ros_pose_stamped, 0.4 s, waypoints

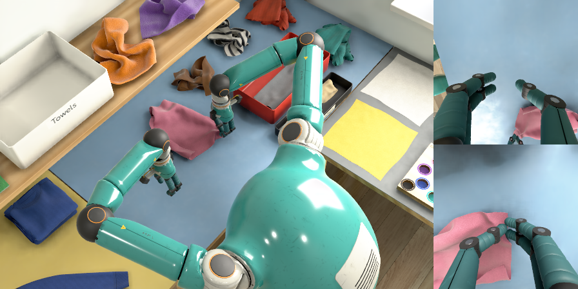R 408 -329 31, -1 1 -100, -94 33 1, 0, tips 0 -6 145, 12 6 146, -12 6 146. L 427 -10 116, 0 0 -100, 97 -24 0, 33, tips 0 25 146, 12 -25 147, -12 -24 147. Base. Camera -207 657 1614, 31 -48 -82, -87 -50 -4
right_pose: {position: {x: 0.4077, y: -0.3286, z: 0.0313}, orientation: {x: -0.578, y: 0.816, z: 0.007, w: 0.000}}
right_gripper: {position: 0.0000}
right_thumb: {thumb_x: 0.0000, thumb_y: -0.0061, thumb_z: 0.1446}
right_index: {index_x: 0.0115, index_y: 0.0062, index_z: 0.1460}
right_middle: {middle_x: -0.0115, middle_y: 0.0060, middle_z: 0.1461}
left_pose: {position: {x: 0.4265, y: -0.0103, z: 0.1161}, orientation: {x: -0.788, y: -0.616, z: 0.001, w: 0.001}}
left_gripper: {position: 0.0327}
left_thumb: {thumb_x: 0.0000, thumb_y: 0.0254, thumb_z: 0.1457}
left_index: {index_x: 0.0115, index_y: -0.0246, index_z: 0.1466}
left_middle: {middle_x: -0.0115, middle_y: -0.0242, middle_z: 0.1468}
base: {forward: 0.0000, left: 0.0000, turn_left: 0.000}

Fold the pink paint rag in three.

right_pose: {position: {x: 0.4154, y: -0.3299, z: 0.0333}, orientation: {x: -0.585, y: 0.811, z: 0.007, w: 0.000}}
right_gripper: {position: 0.0152}
right_thumb: {thumb_x: 0.0000, thumb_y: -0.0165, thumb_z: 0.1460}
right_index: {index_x: 0.0115, index_y: 0.0154, index_z: 0.1469}
right_middle: {middle_x: -0.0115, middle_y: 0.0153, middle_z: 0.1470}
left_pose: {position: {x: 0.4266, y: -0.0103, z: 0.1160}, orientation: {x: -0.788, y: -0.616, z: 0.001, w: 0.001}}
left_gripper: {position: 0.0325}
left_index: {index_x: 0.0115, index_y: -0.0247, index_z: 0.1465}
left_middle: {middle_x: -0.0115, middle_y: -0.0235, middle_z: 0.1467}
